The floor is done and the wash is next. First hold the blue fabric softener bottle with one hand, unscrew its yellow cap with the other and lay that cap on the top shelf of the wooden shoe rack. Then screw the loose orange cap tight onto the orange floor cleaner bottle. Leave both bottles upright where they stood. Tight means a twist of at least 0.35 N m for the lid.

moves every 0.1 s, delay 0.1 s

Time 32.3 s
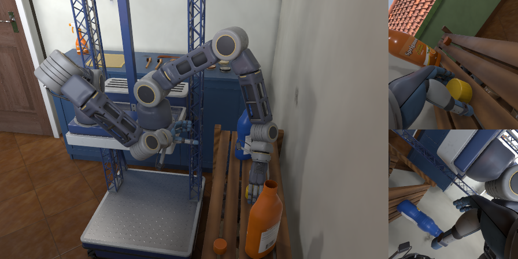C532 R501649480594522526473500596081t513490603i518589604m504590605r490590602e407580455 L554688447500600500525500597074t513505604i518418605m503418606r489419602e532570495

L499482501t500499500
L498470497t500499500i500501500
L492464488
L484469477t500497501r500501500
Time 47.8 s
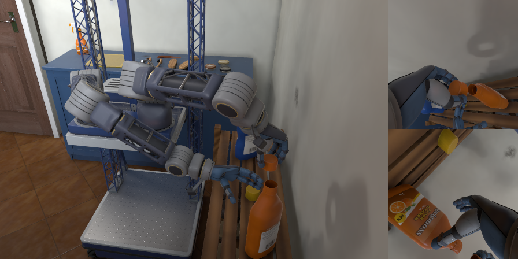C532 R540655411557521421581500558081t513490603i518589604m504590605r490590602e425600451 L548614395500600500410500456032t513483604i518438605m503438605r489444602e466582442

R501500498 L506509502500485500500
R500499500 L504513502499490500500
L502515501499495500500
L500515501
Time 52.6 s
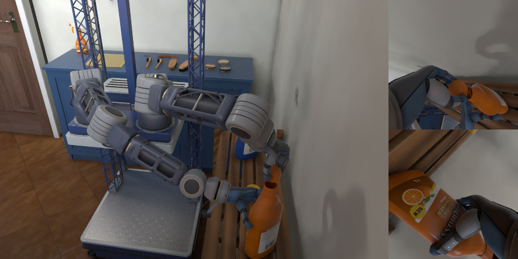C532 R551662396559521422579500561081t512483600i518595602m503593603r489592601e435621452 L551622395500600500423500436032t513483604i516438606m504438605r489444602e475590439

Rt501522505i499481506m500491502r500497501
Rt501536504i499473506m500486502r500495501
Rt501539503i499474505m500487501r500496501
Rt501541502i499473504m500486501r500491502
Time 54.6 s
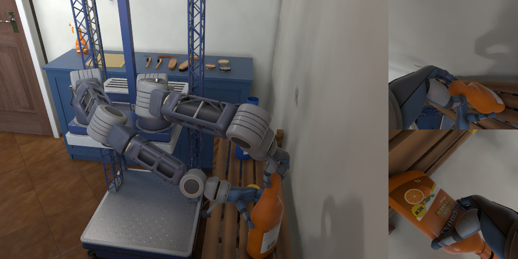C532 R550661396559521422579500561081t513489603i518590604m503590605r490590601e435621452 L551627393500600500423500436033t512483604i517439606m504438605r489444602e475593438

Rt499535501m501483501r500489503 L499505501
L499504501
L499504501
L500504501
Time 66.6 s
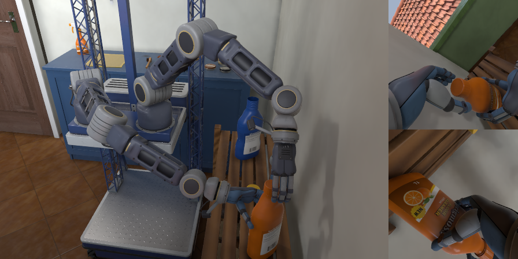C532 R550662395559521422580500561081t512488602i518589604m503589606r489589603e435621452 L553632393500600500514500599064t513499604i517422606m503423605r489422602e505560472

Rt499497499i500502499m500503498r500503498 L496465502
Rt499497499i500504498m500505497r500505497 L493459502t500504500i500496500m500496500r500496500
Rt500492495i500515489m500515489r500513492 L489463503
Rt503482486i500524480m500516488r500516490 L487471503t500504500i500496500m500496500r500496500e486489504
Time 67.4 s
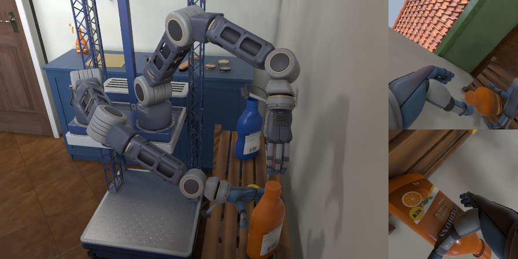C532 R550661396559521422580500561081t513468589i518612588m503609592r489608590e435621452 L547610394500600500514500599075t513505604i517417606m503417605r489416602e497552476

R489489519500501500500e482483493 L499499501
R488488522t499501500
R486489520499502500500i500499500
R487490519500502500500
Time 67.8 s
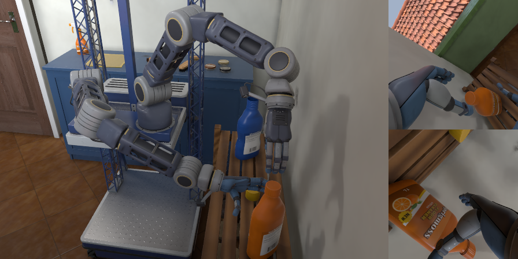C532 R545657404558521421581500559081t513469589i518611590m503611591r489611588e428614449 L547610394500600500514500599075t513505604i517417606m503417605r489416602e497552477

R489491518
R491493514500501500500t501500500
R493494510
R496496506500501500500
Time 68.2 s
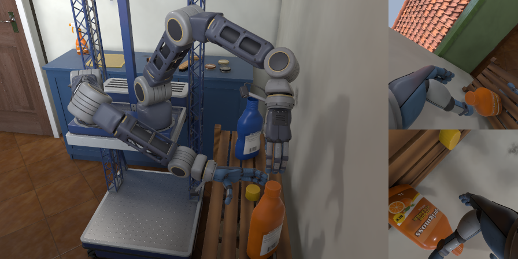C532 R541654410556521420582500558081t512469589i518610590m503611591r489611588e426602451 L547610394500600500514500599075t513505604i517417606m503417605r489416602e497552477

hold
hold
hold
hold
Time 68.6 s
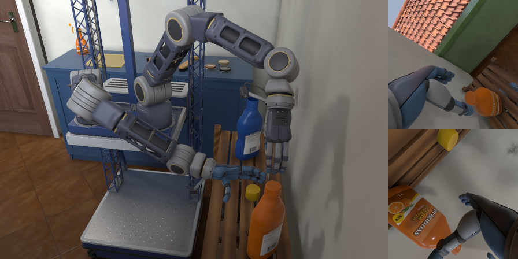C532 R540654411556521420582500557081t513469589i518610590m503611591r489611588e426600451 L547610394500600500514500599075t513505604i517417606m503417605r489416602e497552477

hold
hold
hold
hold
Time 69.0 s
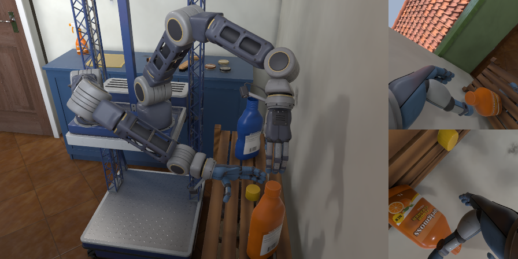C532 R540654411556521420582500557081t513469589i518610590m503611591r489611588e426600451 L547610394500600500514500599075t513505604i517417606m503417605r489416602e497552477

hold
hold
hold
hold
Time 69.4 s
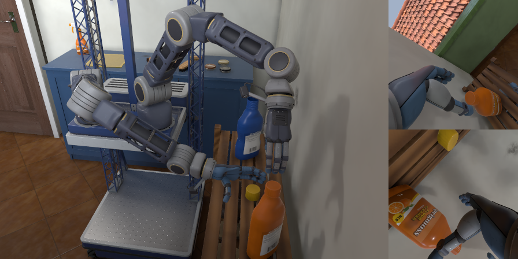C532 R540654411556521420582500557081t513469589i518610590m503611591r489611588e426600451 L547610394500600500514500599075t513505604i517417606m503417605r489416602e497552477

done
